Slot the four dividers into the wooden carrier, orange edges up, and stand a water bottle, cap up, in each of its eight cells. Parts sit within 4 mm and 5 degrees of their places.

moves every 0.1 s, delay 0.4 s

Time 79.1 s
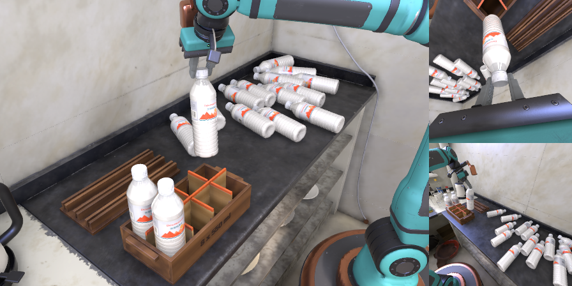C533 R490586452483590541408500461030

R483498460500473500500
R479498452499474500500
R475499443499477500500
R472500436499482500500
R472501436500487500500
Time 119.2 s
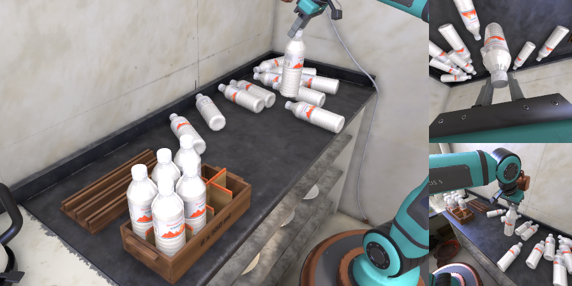C533 R562587533465588531435500424030

R462497426500496500500
R462498426499496500500
R462498426499495500500
R462498426
R462498426500496501500
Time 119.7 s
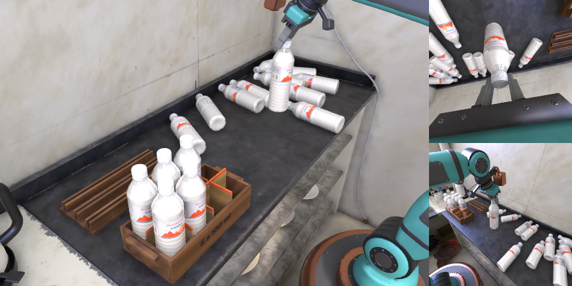C533 R547586506463588529439500421030

R462498426500496501500
R462498425500495501500
R462498425499495500500
R462498426499495500500
R462498426499496500500
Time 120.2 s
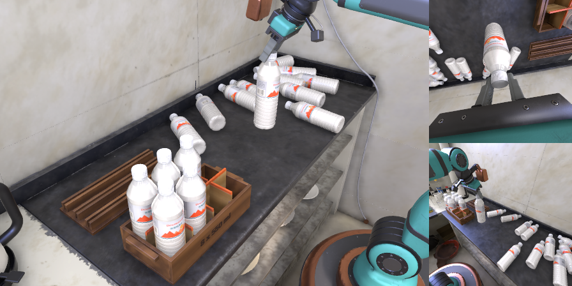C533 R533586479462588527443500418030

R462498426500496500500
R462498425
R462499425500497500500
R462500425
R463501427499498501500
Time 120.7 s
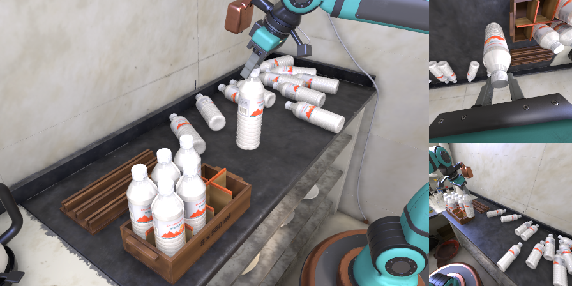C533 R518586452460588525447500415030

R467500435
R472501446
R482500463500499500500
hold
hold
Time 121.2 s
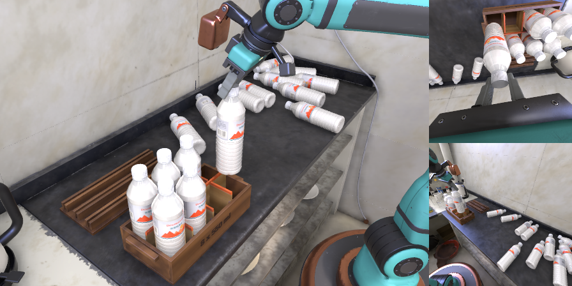C533 R504586425459588524450500414030

hold
R500497499
hold
R500498500
R498505500
